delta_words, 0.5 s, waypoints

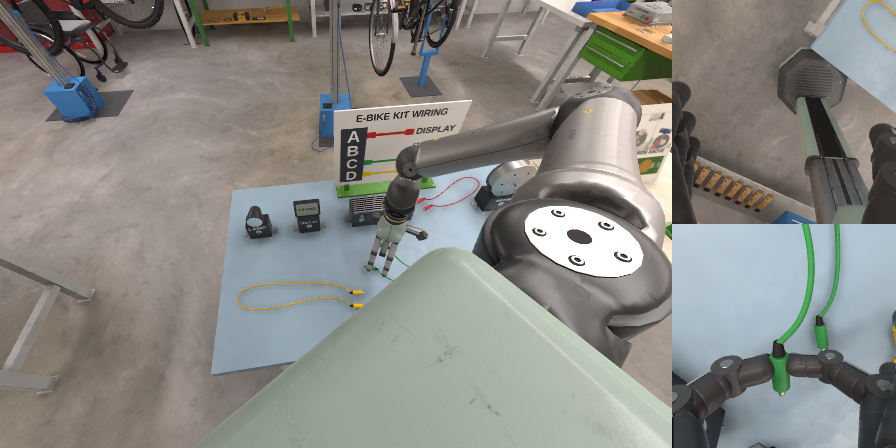R 150 691 409, -5 100 -6, -36 -8 -93, 6, tips 0 -15 128, 23 82 143, 0 8 130, -23 82 143. L -400 244 28, 0 100 0, 78 0 62, 126, tips 0 76 145, 23 -74 147, 0 -74 147, -23 -74 147. Base. Head -38 54. Camera 762, 0 81 59, 100 0 0

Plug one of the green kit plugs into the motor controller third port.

R right 50 down 4 away 17 tipnear 13 cw 33 tipleft 11 close 6t500513493i500495502m500479485r500498501 L right 1 away 1 B500499500
